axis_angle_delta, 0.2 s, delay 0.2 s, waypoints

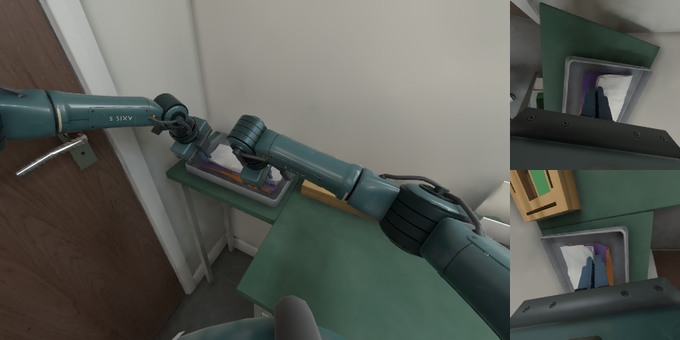R 559 41 47, 40 -17 -90, -86 28 -43, 2. L 628 231 44, 39 -14 -91, 84 -34 41, 2. Base. Head 8 42. Camera 112 12 479, 74 10 -67, 14 -99 0

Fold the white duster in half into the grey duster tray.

right position: -0.1 0.0 -0.3; rotation: 0.14 -0.25 0.96 0.5; gripper: 0.0
left position: -0.3 0.1 -0.3; rotation: 0.00 0.00 -1.00 0.5; gripper: 0.0
base: 0.0 -0.1 0.0
head: -0.2 0.0
